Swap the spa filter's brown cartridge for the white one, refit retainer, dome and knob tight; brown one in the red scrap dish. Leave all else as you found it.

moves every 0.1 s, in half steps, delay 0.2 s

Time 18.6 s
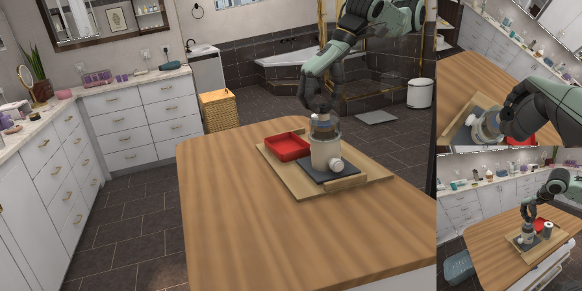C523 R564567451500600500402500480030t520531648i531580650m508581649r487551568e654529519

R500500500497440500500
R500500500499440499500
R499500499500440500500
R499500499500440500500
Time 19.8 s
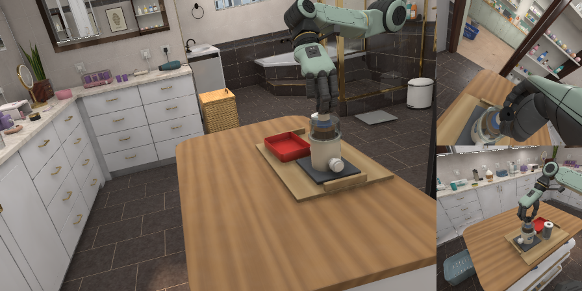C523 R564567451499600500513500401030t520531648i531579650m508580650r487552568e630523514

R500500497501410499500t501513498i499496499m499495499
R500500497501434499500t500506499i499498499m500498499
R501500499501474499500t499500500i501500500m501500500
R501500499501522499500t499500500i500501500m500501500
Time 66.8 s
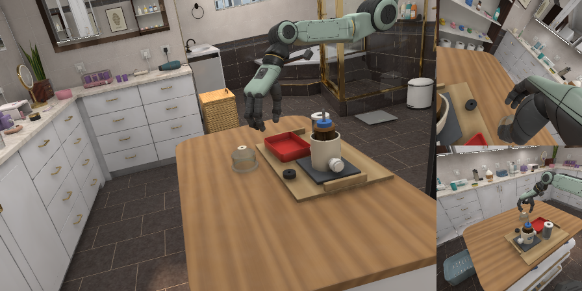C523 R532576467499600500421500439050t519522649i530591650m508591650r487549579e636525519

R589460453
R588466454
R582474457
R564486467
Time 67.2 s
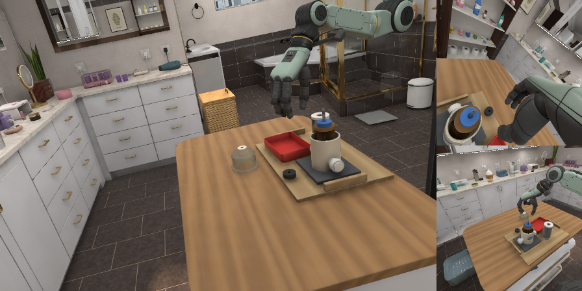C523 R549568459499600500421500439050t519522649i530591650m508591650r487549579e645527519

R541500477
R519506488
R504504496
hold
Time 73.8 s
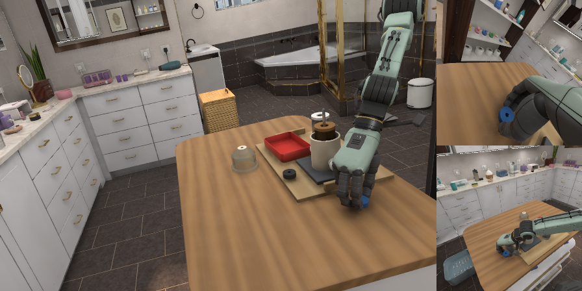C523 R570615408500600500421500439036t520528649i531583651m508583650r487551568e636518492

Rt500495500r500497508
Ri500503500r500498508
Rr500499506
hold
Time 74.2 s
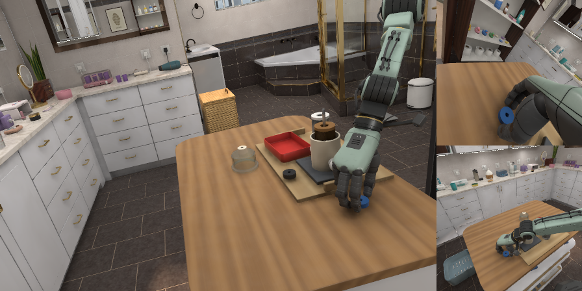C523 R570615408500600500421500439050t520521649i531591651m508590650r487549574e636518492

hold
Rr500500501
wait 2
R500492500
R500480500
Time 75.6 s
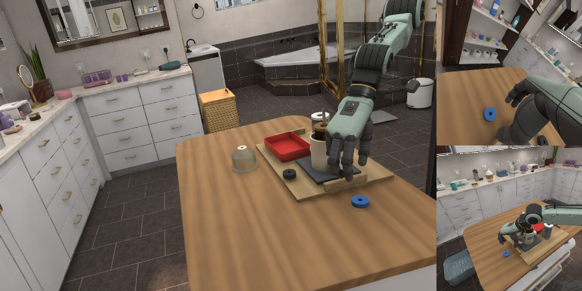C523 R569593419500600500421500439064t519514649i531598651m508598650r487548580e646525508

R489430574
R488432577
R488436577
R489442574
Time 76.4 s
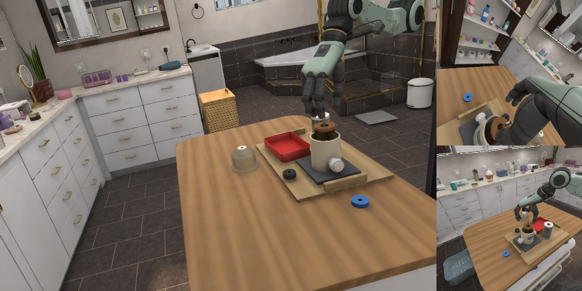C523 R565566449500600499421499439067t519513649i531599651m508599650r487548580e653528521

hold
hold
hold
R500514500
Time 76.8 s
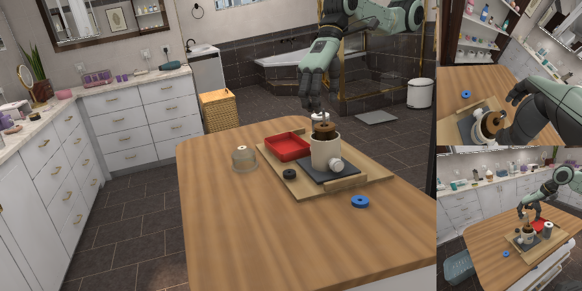C523 R564565451500600500421500439067t519513649i531599651m508599650r487548580e653528521

R500528500
R500542500
R500550500
R501552501
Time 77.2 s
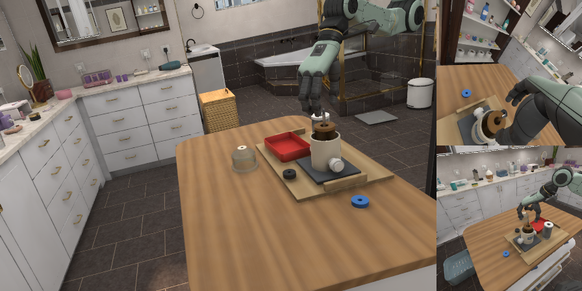C523 R564569451500600500421500439067t519513649i531599651m508599650r487548580e654529522

R501546501
R500534500
R500522500
R500512500
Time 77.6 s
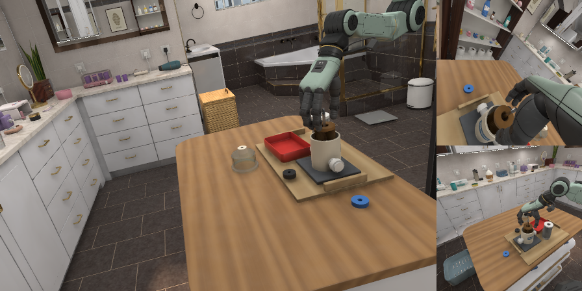C523 R564580451501600500421501439067t519513649i531599651m508599650r487548580e655529523

hold
hold
Rt500504500m500498500
Rt500507500i500496500m500495500
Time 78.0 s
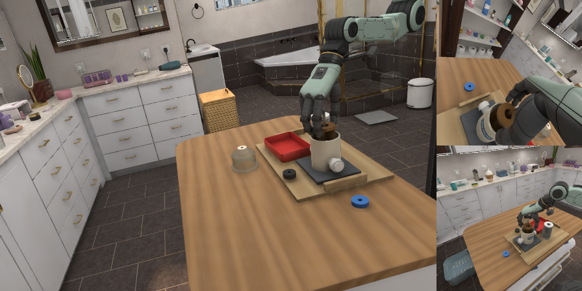C523 R564582451500600500421500439067t519513649i531599651m508599650r487548580e655529523

Rt500510500i500493500m500491500
Rt500511500i500490500m500489500
Rt500504500i500494500m500495500
Rt500498499i500493499m500500499
Rt500503499i499496499m500498499
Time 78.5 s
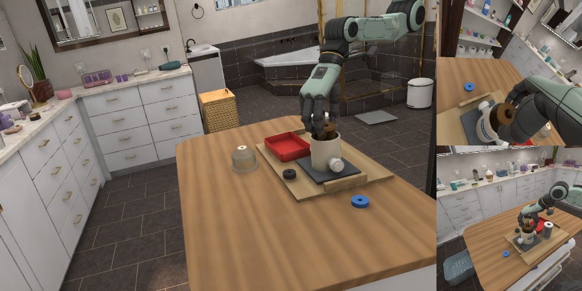C523 R564582451500600500421500439050t520522649i531591651m508590650r487548580e655529523

Rt501510498i499495499m500496499r500501497
Rt501516498i499495499m500493499r500500496
Rm500494499
Ri499493499r500500497
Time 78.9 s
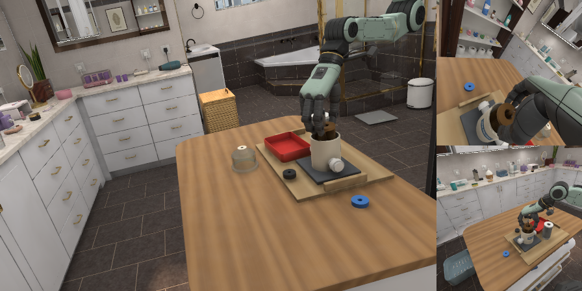C523 R564582451500600500421500439049t520522649i531589650m508590650r487549577e655529523

Rr500500497
Rr500500497
Rr500501497
Rr500501497
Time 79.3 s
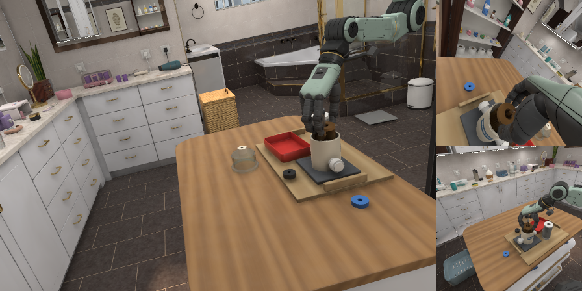C523 R564582451500600500421500439048t520522649i531590650m508590650r487548573e655529523

R500496500
R500486500m500493498r500501497
R500474500
R500452500
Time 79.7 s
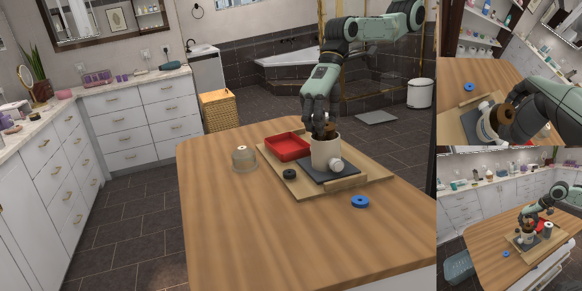C523 R564581451500600500421500439048t520522649i531590650m508590650r487550570e655529523

R500434500r500501498
R500424500
R500420500
R500418500
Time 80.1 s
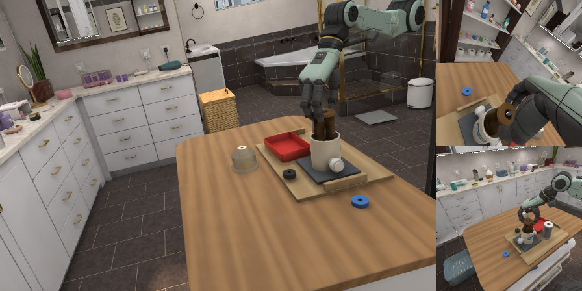C523 R564568451500600500421500439048t520522649i531589650m508589649r487551567e654529522

R500418500
R500418500
R500420500
R497420500
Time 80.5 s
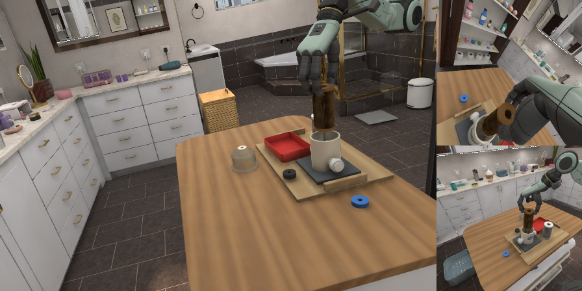C523 R564550451500600500421500439048t520522649i531589650m508589649r487551567e650528519

R497424503
R492442515
R486468529
R476500551
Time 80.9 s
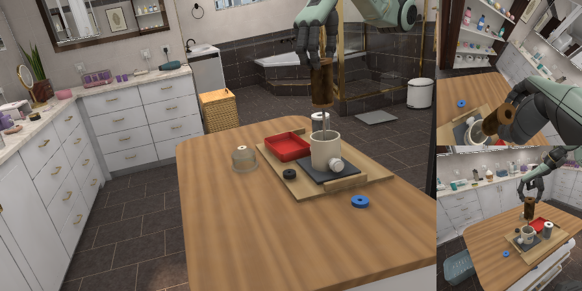C523 R563534453500600500421500439048t520522649i531589650m508589649r487551567e643526515

R466528567
R463550576
R464564577
R466570573
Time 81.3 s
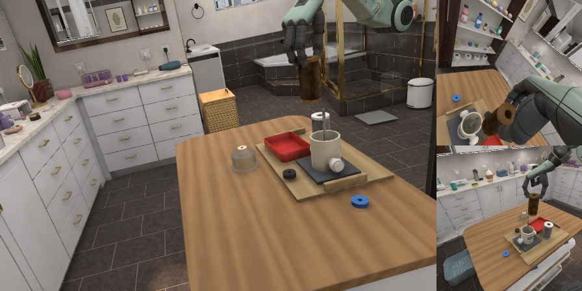C523 R557539466501600500421500439048t520522649i531589650m508589649r487551567e644527519

R468574569
R471576566
R472582565
R472584559
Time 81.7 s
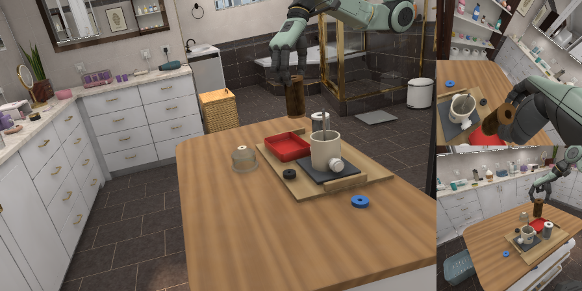C523 R549555482501600500421500439048t520522649i531589650m508589649r487551567e648528525

R474584552
R482578534
R492570518
R498558507
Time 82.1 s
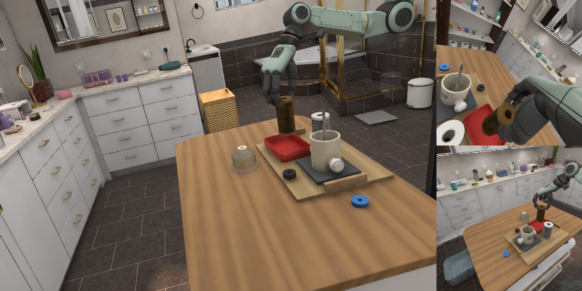C523 R544572492501600500421501439048t520522649i531589650m508589649r487551567e649528527

R501546501
R500532500
R500522500
R500510500
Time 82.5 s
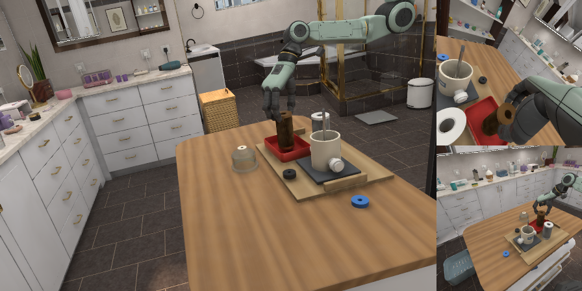C523 R543585494501600500421500439048t520522649i531589650m508589649r487551567e649528527

hold
hold
Rt500510499i500495500m500495499
Rt500503500i500498500m500498500
Rt500499500i500501500m500501500
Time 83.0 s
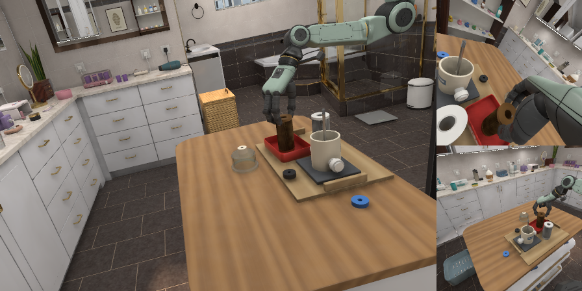C523 R543586494500600500421500439048t520522649i531589650m508589649r487551567e650528527

hold
Ri500501500m500501500
Rt500499500i500501500m500501500
Rt500497500i500503500m500503500
Rt500493500i499508500m500508500r500499504
Rt500493500m500508500r500497507
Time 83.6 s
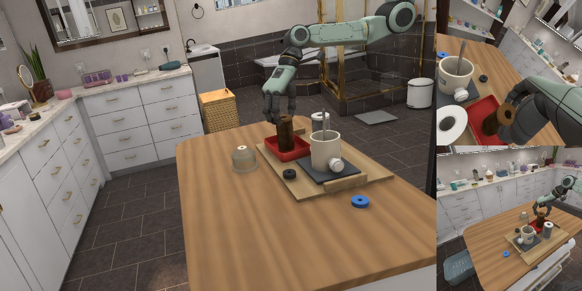C523 R543586494500600500421500439053t519520649i531592651m508592650r487551567e650528527

Rm500505500r500497508
Rr500499507
Rr500500506
hold
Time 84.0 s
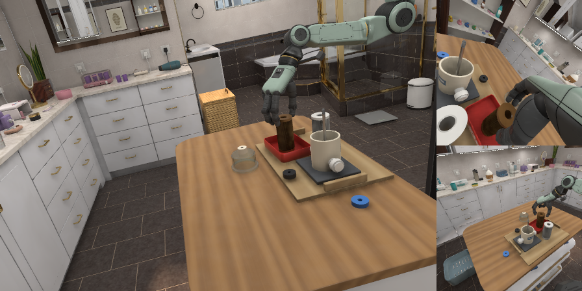C523 R543586494500600500421500439067t519513649i530599651m508599650r487548575e650528527

hold
R500498500
R500490500
R501480499
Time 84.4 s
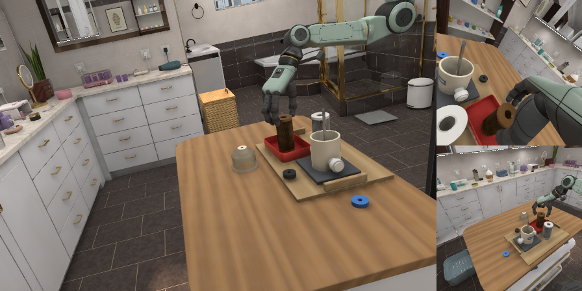C523 R543586494500600500421500439068t519513649i530599651m508599650r487548579e650528527

R503470497
R510462496m500501500
R530462492
R556470485
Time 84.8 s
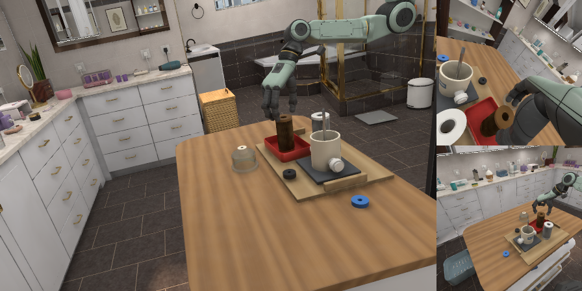C523 R544579493500600500421500439068t519513649i530599651m508599650r487548579e650528527

R578482479
R588492475
R586506477
R573518480
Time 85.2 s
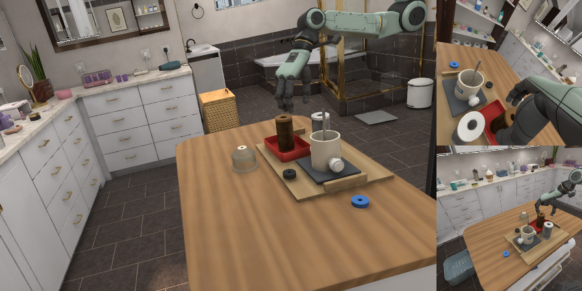C523 R560575489500600500421500439068t519513649i530599651m508600650r487548579e664529529

R548524487
R523524493
R509516498
hold
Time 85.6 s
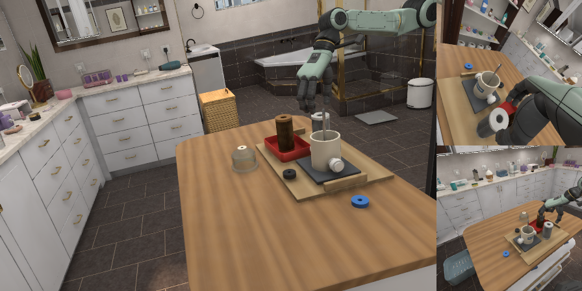C523 R571579486500600500421500439068t519512649i530599651m508600650r487548579e675529532

hold
hold
R500502500
R499506499
R499510499
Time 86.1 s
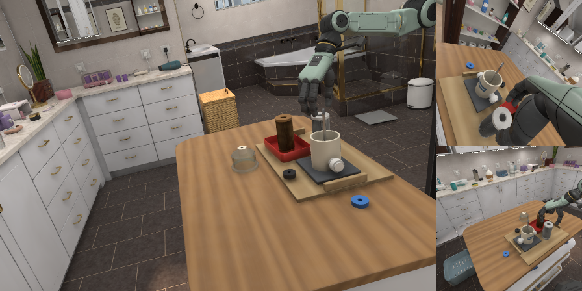C523 R572580486500600500421500439068t519512649i530599651m508600650r487548579e675529532

R500510500
R500510500
R500510500
R500510500
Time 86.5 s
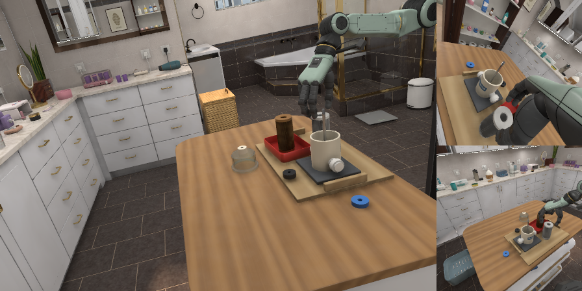C523 R572582486500600500421500439068t519512649i530599651m508600650r487548579e675529532

R500510500
R500512500
R500512500
R500510500
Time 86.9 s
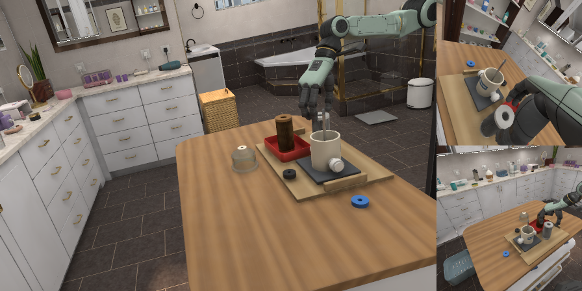C523 R571584486500600500421500439068t519512649i530599651m508600650r487548579e675529532

R500508500
R500508500
hold
hold
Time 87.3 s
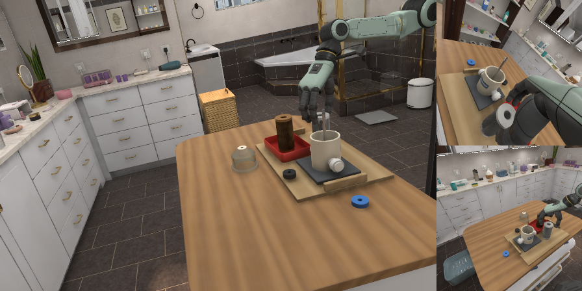C523 R571587486500600500421500439068t519512649i530599651m508600650r487548579e675529532

hold
Rt500503500i501498499m500497500
Rt500507500i501494499m500493500
Rt500510500i500491500m500490500
Rt500511500i500490500m500489500
Rt500501500i500499500m500499500
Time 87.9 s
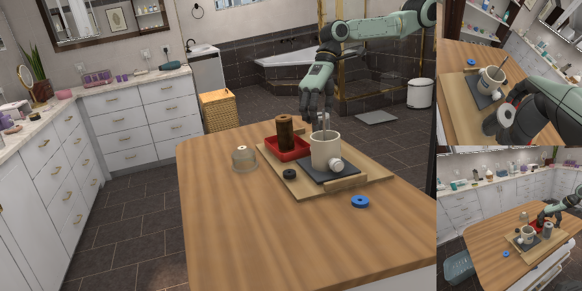C523 R571587486500600500421500439060t519517649i531595650m508595650r487548579e675529532

Rt500505499i500499499m500499499r500500499
Rt501510498i499497499m500497498r500500496
Rt501512498i499495499m500495498
R500494500t501511499i499493500m500492499r500500496
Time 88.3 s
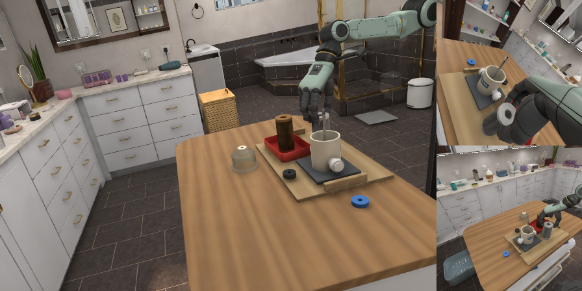C523 R571587486500600500421500439050t520522649i531591649m508591649r487548578e675529532

R500484500r500500497
R500470500t500511498r500500497
R500452500i500494499r500501497
R499432496
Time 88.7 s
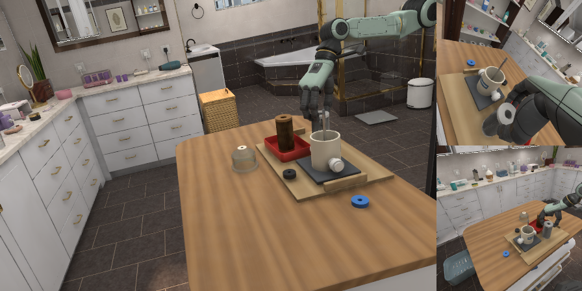C523 R571584486500600500421500439048t520522649i530589650m508590650r487548573e675529532

R498414491r500501497
R495406486
R494404478i499495499r500501497
R493406468
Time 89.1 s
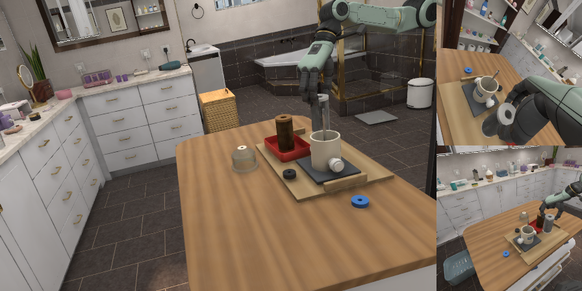C523 R571566484500600500421500439048t519522648i531589650m508590650r487550570e672529532

R491410460
R487416450r500502499
R485422441
R483434430
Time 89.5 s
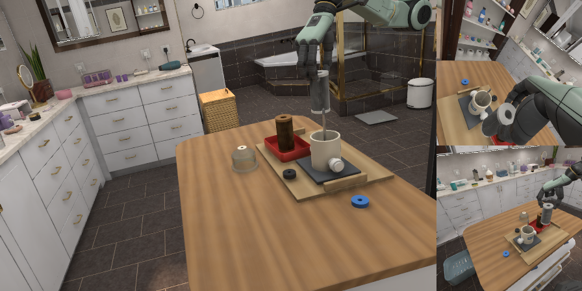C523 R569546476500600500421500439048t519522648i531589650m508590650r487551568e660529527

R482446420
R482464420
R484486428
R488506447
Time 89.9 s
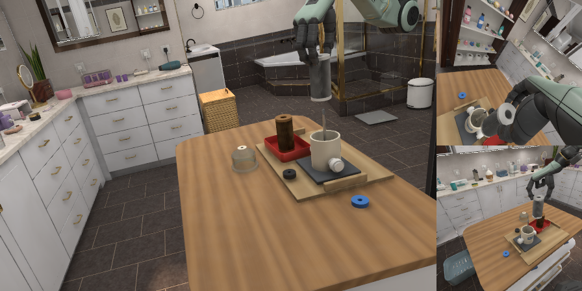C523 R565535459500600501421501439048t519522648i531589650m508590650r487552567e646527518

R495516473
R499516493
R500508500
hold
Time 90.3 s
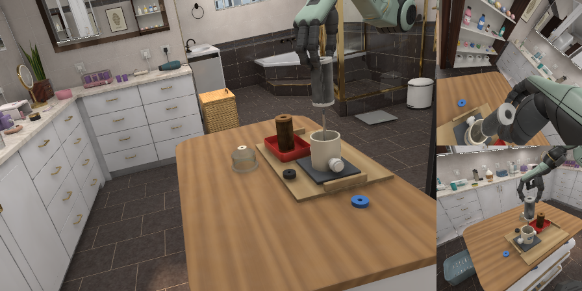C523 R564537451500600500421501439048t519522648i531589650m508590650r487552567e644526515

hold
R499512496
R499528496
R499544499
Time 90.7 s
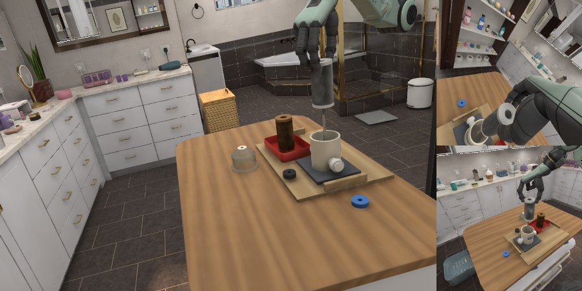C523 R564538451500600500421500439048t519522648i531589650m508590650r487552567e644526515

R500556500
R501566501
R501572501
R500574500
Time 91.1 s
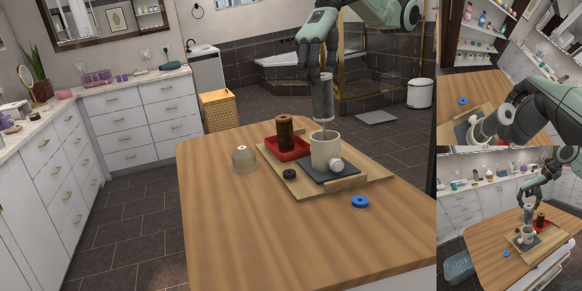C523 R563550451501600500421501439048t519522648i531589650m508590650r487552567e649528518

R500574500
R501572501
R501570501
R501558501
